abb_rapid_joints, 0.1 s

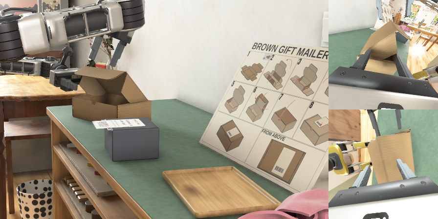R joints 101 15 -87 67 -59 99 -33, 457 -16 189, -31 22 -92, 95 4 -31, 74. L joints 55 54 -68 93 -28 50 -90, 460 93 94, 5 -98 -17, -100 -5 0, 70. Torso joints 321. Base. Camera -436 -1244 340, 67 71 -20, 73 -68 1
T_ROB_R: MoveAbsJ [101.0,14.7,-87.0,67.2,-59.4,99.2,-33.2], vmax, fine, tool0;
T_ROB_R: g_MoveTo 73.7;
T_ROB_L: MoveAbsJ [54.6,53.9,-68.2,93.1,-28.2,50.5,-89.9], vmax, fine, tool0;
T_ROB_L: g_MoveTo 69.9;
Set_torso [321.3];
Set_base [0.0,0.0,0.0];

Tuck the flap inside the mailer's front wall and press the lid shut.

T_ROB_R: MoveAbsJ [100.8,14.8,-86.9,67.4,-59.5,98.8,-33.4], vmax, fine, tool0;
T_ROB_L: MoveAbsJ [54.5,53.9,-68.1,93.1,-28.2,50.4,-90.2], vmax, fine, tool0;
Set_base [0.0,0.1,0.0];
